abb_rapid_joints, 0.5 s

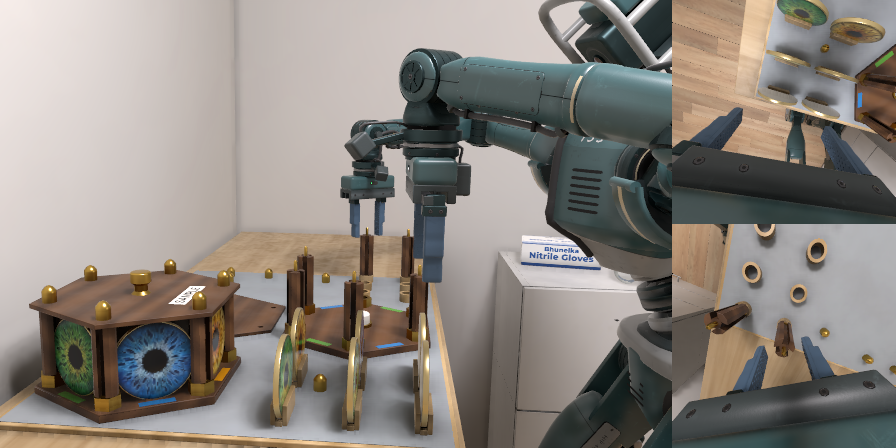R joints 115 66 -116 100 -80 86 -91, 446 -366 123, -1 0 -100, 85 53 0, 48. L joints 121 65 -104 115 -72 98 -130, 385 288 207, 0 0 -100, 0 -100 0, 110. Torso joints 363. Base. Camera 467 1045 373, 3 -99 -17, -100 -4 1
T_ROB_R: MoveAbsJ [115.2,66.4,-115.9,100.3,-80.4,85.9,-90.5], vmax, fine, tool0;
T_ROB_R: g_MoveTo 48.3;
T_ROB_L: MoveAbsJ [120.7,65.3,-103.7,115.4,-72.4,97.5,-130.2], vmax, fine, tool0;
T_ROB_L: g_MoveTo 110.0;
Set_torso [363.0];
Set_base [0.0,0.0,0.0];

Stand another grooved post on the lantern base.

T_ROB_R: MoveAbsJ [110.9,66.5,-116.9,101.0,-83.2,81.2,-90.2], vmax, fine, tool0;
Set_base [-0.2,-0.2,0.0];
